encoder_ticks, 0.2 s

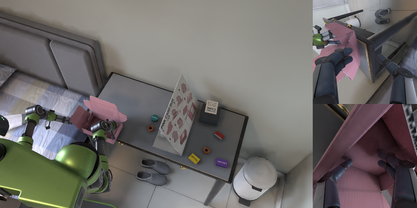R joints -20 7 78 -34 -57 -89, 578 -68 31, 26 28 -92, -64 77 5, 59, tips 0 -38 146, 12 37 146, -12 38 147. L joints 14 10 73 20 -66 -115, 570 195 56, 20 -80 -57, 34 60 -72, 58, tips 0 38 145, 12 -37 147, -12 -36 147. Torso joints 686. Base. Camera -199 -528 1633, 54 10 -84, 20 -98 1
1822,2125,2934,1661,1404,1035,59,0,-38,146,12,37,146,-12,38,147,2212,2158,2881,2272,1303,735,58,0,38,145,12,-37,147,-12,-36,147,686,0,0,2048

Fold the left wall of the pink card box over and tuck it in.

1823,2127,2911,1663,1416,1039,61,0,-39,146,12,40,148,-12,38,147,2201,2256,2757,2298,1203,663,58,0,37,145,12,-37,146,-12,-38,147,685,0,0,2048
